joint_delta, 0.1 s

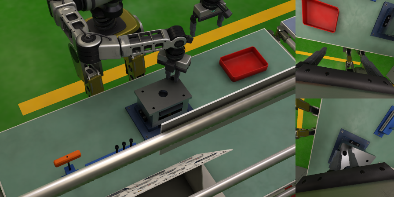R joints 99 11 -93 82 -81 90 -50, 455 5 1069, 0 0 -100, 86 52 0, 22. L joints 125 56 -108 117 -68 91 -128, 370 221 1134, 0 0 -100, -11 -99 0, 110. Torso joints 477. Base. Camera 1295 -699 2374, -49 35 -80, 56 83 2

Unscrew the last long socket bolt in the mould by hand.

R508500490500509492799500
